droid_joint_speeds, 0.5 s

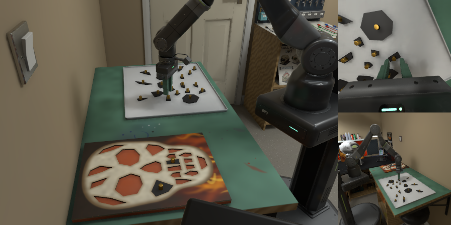R joints 42 52 85 0 42 10, 402 -392 45, 0 0 -100, 79 61 0, 27. Torso joints 465. Base. Camera 911 547 571, -41 -75 -51, -88 48 0

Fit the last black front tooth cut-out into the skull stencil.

[0.01, 0.07, -0.01, 0.00, -0.06, -0.01, 0.76, 0.000, 0.000, 0.000, 0.000]
